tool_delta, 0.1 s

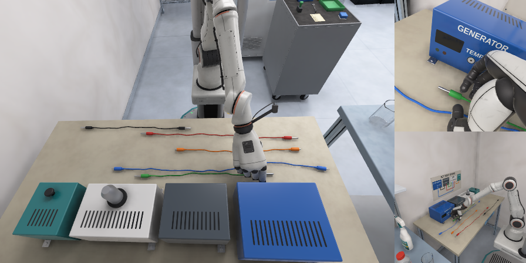R 199 694 307, 28 96 1, 0 1 -100, 16, tips 24 40 154, 24 93 157, 9 61 106, -14 57 94, -30 55 85. Base. Camera 1564, -5 81 58, 100 6 0

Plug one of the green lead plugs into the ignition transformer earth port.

R501504506500492500501t500499500i500501500m500500500l500500500 B500500500
